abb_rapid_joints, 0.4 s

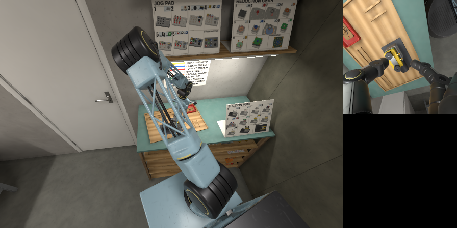R joints -17 48 -48 116 56 42 154, 606 -210 1119, 0 0 -100, -75 66 0, 49, tips 0 -37 175, 30 124 157, 0 35 178, -30 124 157. Torso joints 767. Camera 10 169 1916, 59 -29 -75, -44 -90 0
MoveAbsJ [-16.5,48.2,-48.4,115.8,55.7,42.5,153.5], vmax, fine, tool0;
g_MoveTo 49.2;
Set_thumb [0.0,-37.4,175.4];
Set_index [30.3,124.4,156.8];
Set_middle [0.0,35.0,177.8];
Set_ring [-30.3,124.3,156.9];
Set_torso [767.5];

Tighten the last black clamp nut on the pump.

MoveAbsJ [-18.9,42.4,-50.7,124.3,54.4,39.9,150.8], vmax, fine, tool0;
g_MoveTo 50.3;
Set_thumb [0.0,-37.7,175.4];
Set_index [30.3,124.1,157.3];
Set_middle [0.0,35.7,177.7];
Set_ring [-30.3,123.9,157.6];
